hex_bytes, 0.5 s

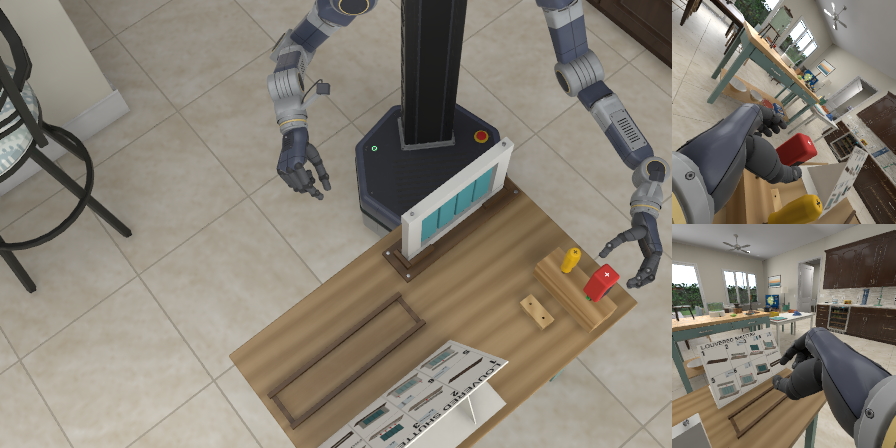R -142 1416 724, 51 63 -59, -39 -44 -81, 9, tips 15 30 124, 15 64 125, 6 43 75, -10 40 66, -22 39 60. L 485 1575 593, -80 12 -59, -60 0 80, 66, tips 15 -6 125, 21 -87 126, 4 -87 125, -12 -88 121, -28 -89 109. Base. Camera 1779, -7 91 41, 100 8 0

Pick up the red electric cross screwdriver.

800800800800800800E7C8008008008008008008008008008008008008008008007C4807A2D80F7F48054F2800800800800800800800800800800800800800800800800800800
